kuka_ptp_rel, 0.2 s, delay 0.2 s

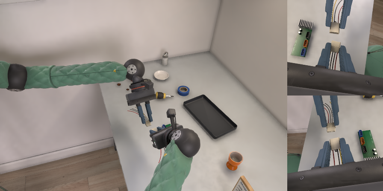R joints -3 32 4 110 -104 76 -57, 645 -343 105, 34 71 -61, 90 -43 0, 22. L joints 43 4 -59 80 -103 80 -63, 671 -281 106, -36 -59 -73, -86 51 1, 20. Torso joints 799. Camera 168 -634 804, 59 44 -68, 60 -80 1

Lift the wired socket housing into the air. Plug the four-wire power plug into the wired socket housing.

R: GRIP(0.0)
L: PTP_REL {A1 -0.02, A2 -0.01, A3 -0.02, A4 0.06, A5 -0.04, A6 -0.02, A7 0.06}
L: GRIP(0.0)
